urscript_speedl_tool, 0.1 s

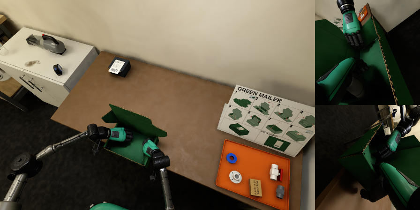R -93 999 270, 25 87 42, -90 5 43, 49, tips 15 20 124, 21 85 125, 4 84 126, -12 83 122, -27 75 109. L -275 1009 329, 3 98 21, -100 2 7, 62, tips 15 -8 124, 21 -86 125, 4 -86 125, -13 -86 122, -27 -88 109. Base. Camera 1027, -6 87 48, 100 7 0

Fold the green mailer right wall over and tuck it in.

speedl(in_tool([0.000, 0.000, 0.000, 0.00, 0.00, 0.00]), a=5) # right
rq_move(133) # right
set_thumb([0.000, 0.000, 0.000]) # right
set_index([0.000, 0.000, 0.000]) # right
set_middle([0.000, 0.000, 0.000]) # right
set_ring([0.000, 0.000, 0.000]) # right
set_little([0.000, -0.012, 0.000]) # right
speedl(in_tool([0.000, 0.000, 0.000, 0.00, 0.00, 0.00]), a=5) # left
rq_move(91) # left
set_thumb([0.000, 0.000, 0.000]) # left
set_index([0.000, 0.000, 0.000]) # left
set_middle([0.000, 0.000, 0.000]) # left
set_ring([0.000, 0.000, 0.000]) # left
set_little([0.000, 0.000, 0.000]) # left
set_base([0.000, 0.000, 0.00])
